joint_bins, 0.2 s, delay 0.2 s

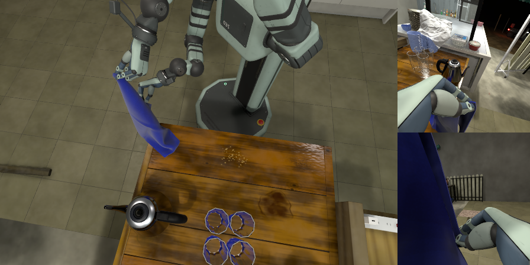R joints 13 6 126 114 -76 43 -144, 518 -62 794, 71 43 -56, 61 -77 18, 0, tips 12 32 105, 16 42 105, 4 40 106, -10 38 103. L joints 149 -11 58 95 72 -8 107, 546 -10 1056, 76 -35 -55, -25 -94 25, 0, tips 11 -32 106, 14 -43 106, 5 -38 53, -8 -36 47. Torso joints 620. Camera 572 418 1548, -20 -30 -93, -81 59 -2

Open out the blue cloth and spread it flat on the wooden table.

128 128 128 129 128 128 127 0 128 128 128 128 128 128 128 128 128 128 128 128 128 128 128 128 128 128 128 1 128 128 128 128 128 128 128 128 128 128 128 128 128
